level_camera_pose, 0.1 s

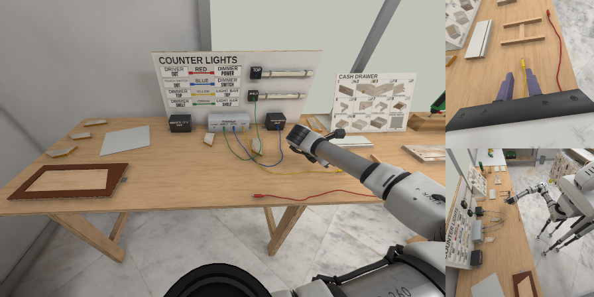R 416 436 436, 78 60 15, 18 0 -98, 26. Base. Head -4 41. Camera 510, 0 66 76, 100 0 0
R604609359578560515518500402026 B500500500 E500500

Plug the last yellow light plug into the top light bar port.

R605611358579560513516501401026
